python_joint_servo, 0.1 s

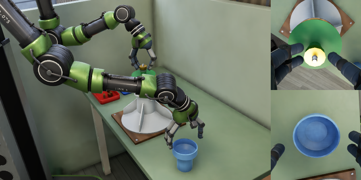R joints -5 22 56 17 -40 154, 647 -149 133, 0 0 -100, -93 -37 0, 104, tips 0 -61 145, 12 60 147, -12 60 147. L joints -5 -4 115 14 -74 160, 491 162 290, -1 0 -100, 90 -43 0, 39, tips 0 28 145, 12 -28 146, -12 -27 146. Torso joints 758. Base. Camera 580 -921 759, -11 87 -47, 99 8 -8
right.servo_j([-0.090, 0.382, 0.979, 0.288, -0.705, 2.694])
right.gripper.move(0.104)
right.move_thumb(0.000, -0.061, 0.145)
right.move_index(0.012, 0.060, 0.147)
right.move_middle(-0.012, 0.060, 0.147)
left.servo_j([-0.083, -0.062, 2.012, 0.238, -1.294, 2.796])
left.gripper.move(0.039)
left.move_thumb(0.000, 0.028, 0.145)
left.move_index(0.012, -0.028, 0.146)
left.move_middle(-0.012, -0.027, 0.146)
torso.move(0.758)
base.move(0.000, 0.000, 0.000)

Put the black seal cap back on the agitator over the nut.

right.servo_j([-0.090, 0.401, 0.902, 0.309, -0.651, 2.668])
right.move_index(0.012, 0.061, 0.147)
right.move_middle(-0.012, 0.059, 0.147)
left.servo_j([-0.077, -0.050, 2.042, 0.239, -1.336, 2.800])
left.move_thumb(0.000, 0.029, 0.145)
left.move_index(0.012, -0.027, 0.146)
